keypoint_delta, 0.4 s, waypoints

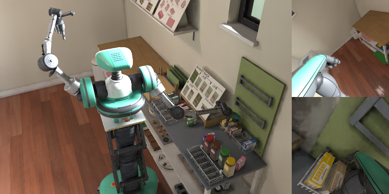R 588 1389 1496, 2 100 0, 93 -2 38, 57, tips 15 -1 125, 15 96 126, 7 45 63, -10 42 56, -22 42 51. L -600 750 1750, 0 100 0, 32 0 -95, 96, tips 15 12 123, 21 -106 124, 4 -106 125, -13 -107 122, -28 -104 102. Base. Camera 1543, -2 60 80, 100 4 0

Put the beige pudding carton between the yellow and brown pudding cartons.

R499502500515500506487500494t500513501i500488501m500500500r500500500l500500500 L500500500 B500500500
